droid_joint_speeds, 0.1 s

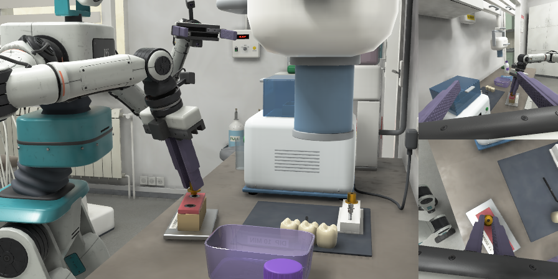R joints 44 81 -42 129 -92 75 -5, 391 -275 925, 24 27 -93, 77 -64 1, 17. L joints 30 40 20 125 -67 78 -13, 395 174 1230, 35 -93 -7, -93 -35 7, 128. Torso joints 344. Base. Camera 512 -1358 1203, -8 98 -17, 100 8 -1

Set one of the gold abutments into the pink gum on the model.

[-0.03, 0.05, 0.00, 0.08, -0.07, -0.07, 0.31, 0.91, 0.00, 0.00, 0.01, 0.00, 0.00, 0.00, 0.00, 0.00, 0.000, 0.000, 0.000, 0.00]
